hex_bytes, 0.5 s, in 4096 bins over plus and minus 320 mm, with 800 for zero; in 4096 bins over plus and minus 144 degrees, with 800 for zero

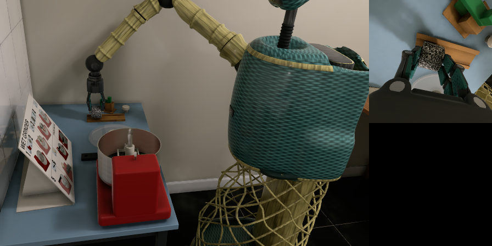R -391 777 1548, 1 100 0, 97 -1 23, 52. Base. Camera 861, 5 47 88, 100 -9 0

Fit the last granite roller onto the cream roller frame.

5908A168C7F78038FDA5A800800800
